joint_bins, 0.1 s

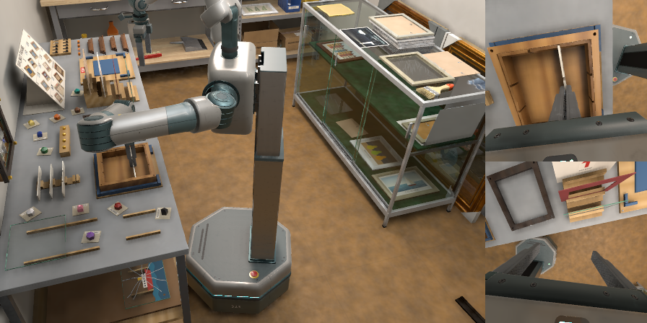R joints -22 134 23 119 124 -67 39, 482 -361 254, 0 0 -100, 0 -100 0, 128. L joints 101 40 -115 133 84 -71 23, 439 172 39, 0 0 -100, -94 -35 0, 3. Torso joints 722. Base. Camera -65 1553 1190, 3 -78 -63, -100 -5 2

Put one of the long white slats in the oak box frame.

128 128 128 128 128 128 128 255 128 128 128 128 127 128 128 0 128 128 128 128
